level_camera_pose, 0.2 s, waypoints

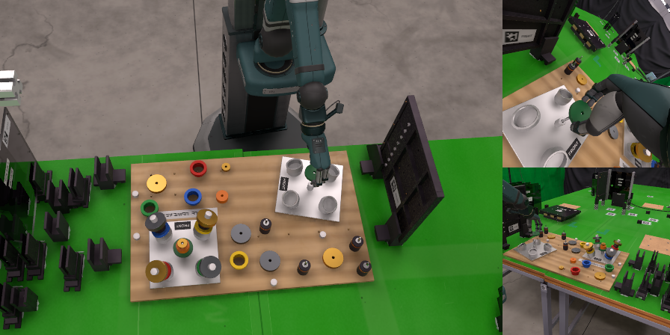R 254 1310 706, 0 100 -2, 19 -2 -98, 46, tips 15 15 125, 21 76 126, 4 76 125. Base. Camera 1448, 5 88 48, 100 -6 0
R563827426500600498519498402046t500500500i500500500m500500500 B500500500

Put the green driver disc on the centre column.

R564831428500600499520499402031t501507499i500496499m500498500
